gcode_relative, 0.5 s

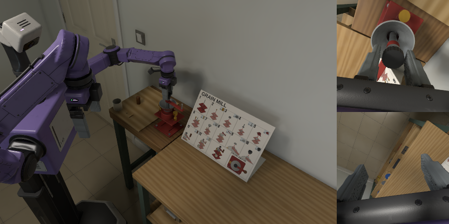R 354 -233 601, 0 0 -100, 0 100 0, 94. L 521 360 245, 0 0 -100, 40 92 0, 42. Base. Camera 606 -742 1085, -6 75 -66, 100 7 -1

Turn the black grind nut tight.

T2 G91 G1 X0.5 Y-0.4 Z0.2 A0.0 B-0.1 C33.3 S42.5
